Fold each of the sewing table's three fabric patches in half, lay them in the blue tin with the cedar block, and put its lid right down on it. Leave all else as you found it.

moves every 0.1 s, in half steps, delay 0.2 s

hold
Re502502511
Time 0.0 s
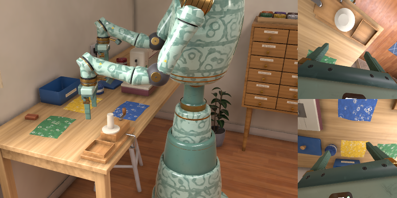C524 R440648679501600499494499400110e509608664 L437662570500600501495501400110e508613555

Re503506527
Re505508535
hold
R502498499
hold
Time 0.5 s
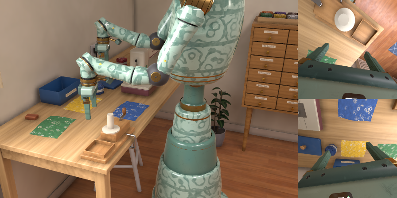C524 R440648679501600500494500400110e509609669 L437662570500600500495500400110e508613555

hold
hold
hold
B498505500
B494512500
B489521500
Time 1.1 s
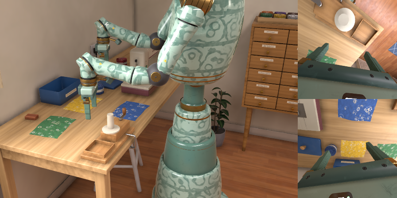C524 R440648679501600499494499400110e509610670 L437662570500600500495500400110e508613555

L504498495 B485528500
B483534500
B481537501
B480538501
B480539500
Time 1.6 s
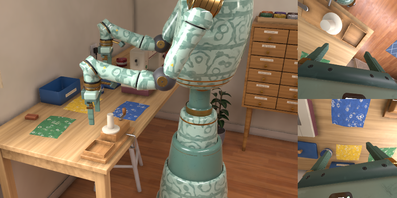C524 R446648665501600499494499400110e515610658 L444662556500600500495500400110e513613543

B481538500
B483533500
B486527500
B489521500
B494513500
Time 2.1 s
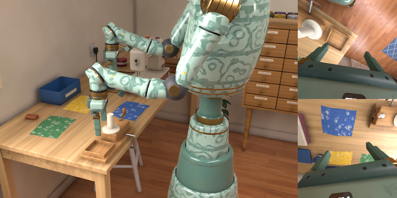C524 R455648645501600500494500400110e524610637 L453662535500600501495501400110e522613522

hold
B500501495
B500500487
B500500477
B500501468
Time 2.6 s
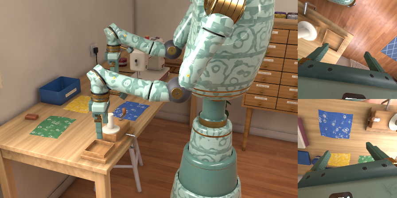C524 R458648642501600499493499400110e527610631 L454662532500600501494501400110e525613516

B501502459
B501502452
B501501445
B501501437
B501502431
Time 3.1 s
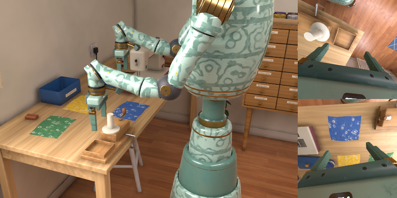C524 R469648658501600499477499403110e536610637 L447662551500600501478501402110e514613524

B501502426
B501502423
B501502420
B501503417
B501503415
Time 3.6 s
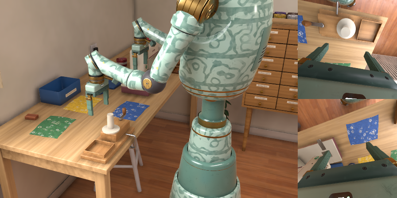C524 R494648682500600499452499412110e552610643 L444662584500600500452500412110e501613540

B501502417
B502502418
B502502421
B501502422
B501502427
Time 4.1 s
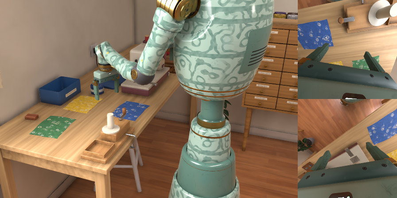C524 R525648698500600499429499429110e568610645 L450662618500600500430500429110e493613557

B501502434
B501502438
R500500500 B501502445
B501501454
B500501462
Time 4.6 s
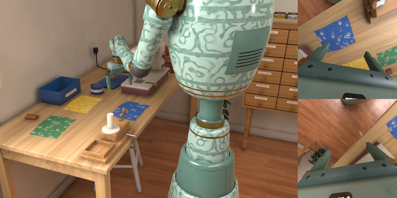C524 R556648704500600499414499449110e585610642 L463662646500600500414500449110e490613577

B500501470
B500501479
B500500488
hold
hold
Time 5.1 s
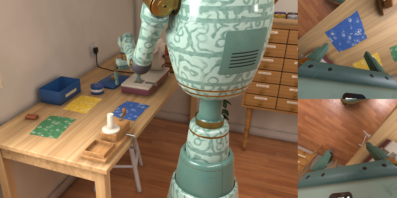C524 R570648704500600499408499460110e593610638 L471662657500600500409500459110e490613588

hold
L500498500
L503494508503502501500
L510486522506504501500e491494508
L519478538510506500500e483490514
L526470553514510500500e478486517
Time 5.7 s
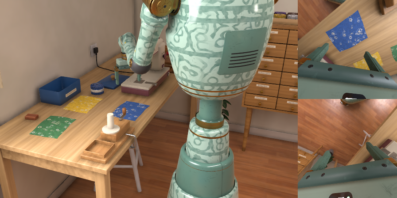C524 R571648704500600499408499460110e593610638 L472661658500600501409501460110e490613588

L536464560516512502500e474482522
L545458566517514500500e467476527
L553458563519516499500e461470529
L558462557516518499500e459464528
L560468546513518498500e455460530
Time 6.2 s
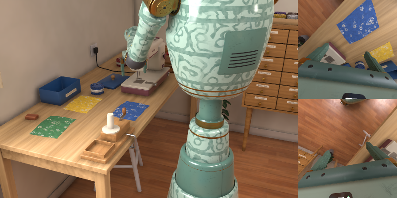C524 R571648704500600499408499460110e593610639 L480653672500599513405504469110e484608594

L557476534511518498500e451456528
L551488519507516496500e447452526
L540502502499512496500e448448523
L524514486495508496500e449444520
L505522472492504498500e450442515
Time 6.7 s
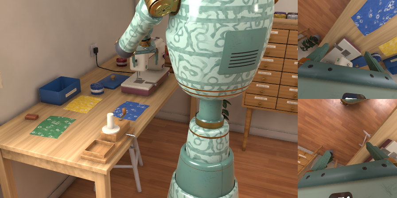C524 R571648704500600499408499460110e593610639 L496646683504597523401508486110e470595603

L486530461489498498500e449440510
L467534455487492499500e453442505
L452534450486488500500e456444503
L444532449484484501500e461448500
L435528447484480501500e464450497
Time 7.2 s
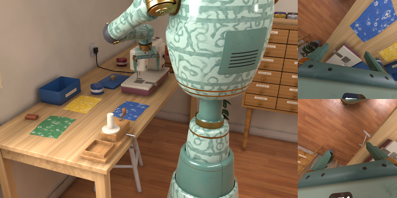C524 R571648705500600499408499460110e593609638 L494654675505599515402507484110e457580605

L435522450487480502500e469454494
L438518455489480502500e474462493
L444514460492482503500e478468493
L454510468492484503500e484474494
L467504476494488502500e491482497
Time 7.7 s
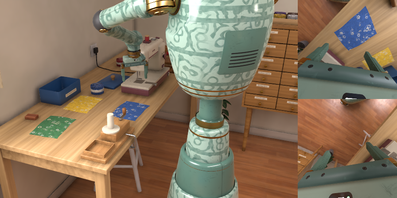C524 R571648704500600499408499460110e593609638 L479660663502600504405503468110e450570604

L480504485497492502500e493490497
L491500494e497494499
hold
hold
hold
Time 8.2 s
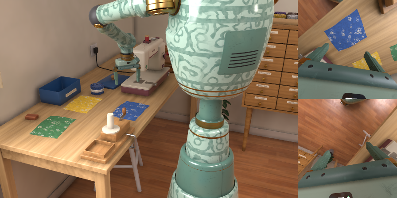C524 R571648704500600499408499460110e593610638 L471662658500600500409500459110e448566603

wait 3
R503498501501498497500
R508498502503496493500
R513498505504492488500
R516498506504490485500
R520494508505488479500e499498503
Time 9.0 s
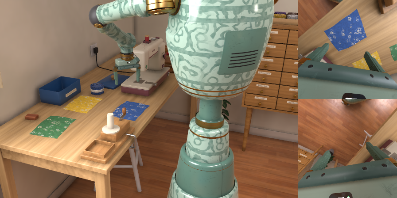C524 R572648705503600500409503458110e594610639 L471662658500600500409500459110e448566603

R526492509506486477500e499498503
R528488513507484471500e502498506
R533484514506482467500e504500507
R536480517509478463500
R538474520508476458500
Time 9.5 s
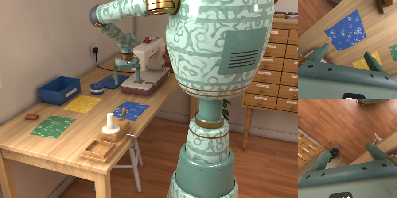C524 R577646707521598506417521449110e594609640 L471662658500600500409500459110e448566603

R539464522509476453500
R539456522510476450500e508496509
R536448521511476444500e512498511
R535436523510476440500e511498512
R529424521510476436500e509498510
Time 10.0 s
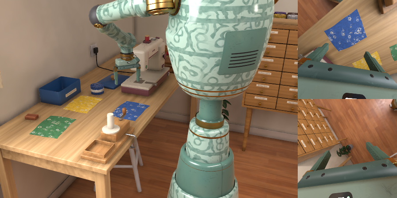C524 R587638713554581522445554436110e596609642 L471662658500600500409500459110e448566603

R521416520511478430500e509496510
R510406515513480426500e511496512
R491398508507476418500e512496514
R460408508488468407500e510494515
R430432514464464396500e503490519
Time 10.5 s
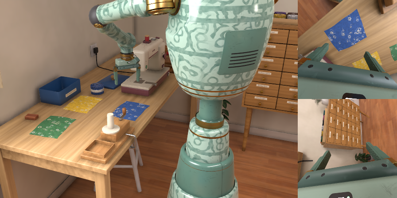C524 R593618718584534543501577436110e599608645 L471662658500600500409500459110e448566603

R415450517451468388500e505488521
R407434517462476362500e521490524
R396416503489484336500e544494526
R380428480515492326500e562494528
R374460450537492337500e577494525
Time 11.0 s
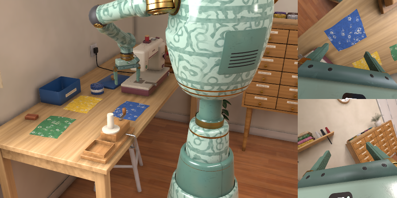C524 R575598722567469568574515434110e601606650 L471662658500600500409500459110e448566603

R383494422555482357500e592494518
R402532402560470375500e600492512
R424578387560466382500e604488507
R447622379564470380500e605480506
R469628386590492386500
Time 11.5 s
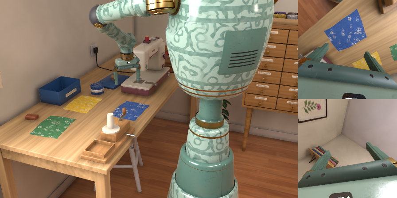C524 R545590708467416544545445429110e622604655 L471662658500600500409500459110e448566603

R483576417622512423500e557460527
R486518451635518464500e523458538
R486492468635516489500e509460538
R492488474635512500500e506462534
R497492478634508506500e504462531
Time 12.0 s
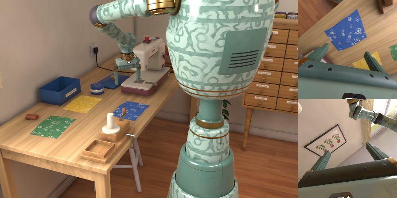C524 R536612683410458490510502401110e640597659 L472662658500600500409500459110e448566603

R500500483633506511500e505462528
R505504489632502517500e505462528
R508508494631496523500e506462527
R511510502629490524500e507462524
R514512507625486524500e507464522
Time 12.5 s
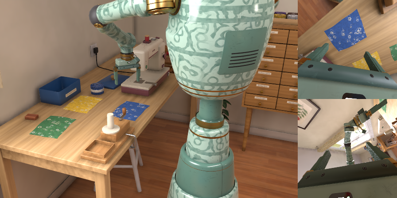C524 R536612678410489458497598481110e642585668 L471662658500600500409500459110e448566603

R517512515622482526500e508464519
R518512519620476528500e507464517
R518512524614472527500e506464515
R520512530611468524500e507464514
R521510531608466524500e509466513
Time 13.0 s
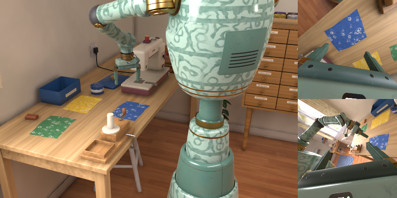C524 R539615681415519451473564572110e643577672 L471662658500600500409500459110e448566603

R524514532604460522500e508466512
R529530521596450510500e499470513
R532556505582444493500e487478513
R535572495567446481500e480482513
R539572498554450476500e476488511
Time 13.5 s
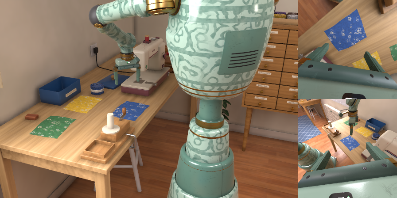C524 R545620688426551457439475575110e645569676 L472662658500600500409500459110e448566603

R542566505547454473500e476490511
R543558514543456474500e476490511
R542548520539458476500e478488510
R540540526538460477500e481488508
R535532527534464479500e483490507
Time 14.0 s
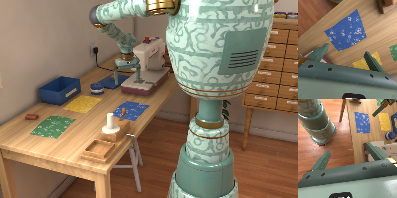C524 R556638689458583464409464522110e639566679 L472662658500600500409500459110e448566603

R533524528531466482500e483492507
R530518530527470482500e485490506
R526514531525474483500e489490505
R523510528522476485500e489492505
R518506524518480488500e491494504
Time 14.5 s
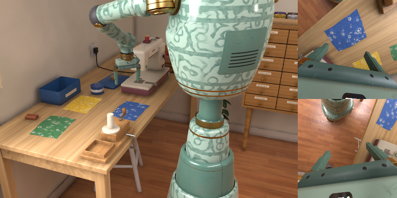C524 R565646697484597482404481481110e635563681 L471662658500600500409500459110e448566603

R516502523517484489500e491494504
R513502515513486491500e492496503
R508500512510490493500e494498502
R506500508507494496500
R503500505
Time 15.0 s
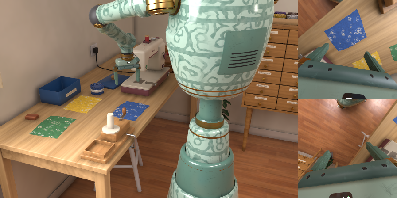C524 R570648703497600497407496463110e633561682 L471662658500600500409500459110e448566603

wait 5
R502498499
hold
hold
hold
L503504498500492500494
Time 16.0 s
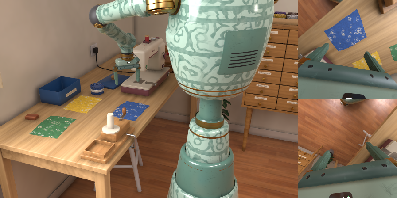C524 R571648705499600499408499460110e632561682 L471662658500600500409500459110e448566603

L504512495500484500476
L506524491500468500500
L508534490500454500478
L511542488502444499500
L510546486502440499483
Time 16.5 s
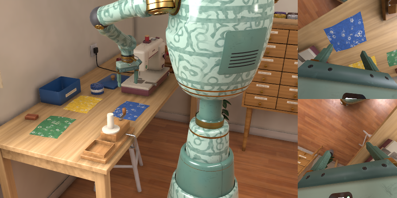C524 R571648705499600499408499460110e632561682 L472666656500600500417500444072e448567603

L510544486500440500500
R501500497 L510538486501446502494
L508528490501460502500
L503516493500476500500
L503506498
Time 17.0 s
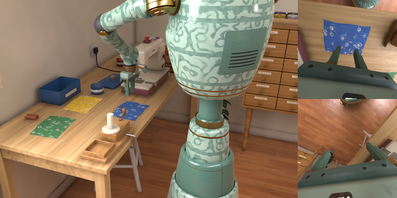C524 R571648704499600499408499460110e632561682 L475677653500600500456500410040e452574603

L502502499
L500500500500500500500
hold
R500498500
hold
L502498499
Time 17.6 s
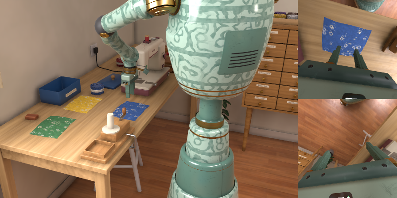C524 R571648704499600499408499460110e632561682 L475679653500600500463500407040e453576603

Re501504502 Le492496503
hold
R502498499e505508504 L500498500e488502501
Re507508503 Le487504499
Re506512506 Le486508497
Re505510504 Le486506497
